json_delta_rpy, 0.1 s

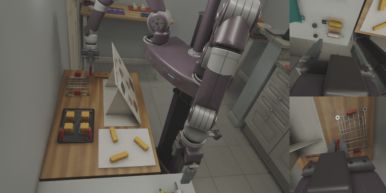R 332 -394 113, 12 29 -95, 91 -41 -1, 15. L 344 403 227, -1 0 -100, -40 -92 0, 94. Base. Camera 753 642 822, -51 -61 -61, -83 54 15

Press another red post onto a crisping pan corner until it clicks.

{"right": {"position": {"x": 17.3, "y": 14.9, "z": -0.6}, "grip": 0.00}}
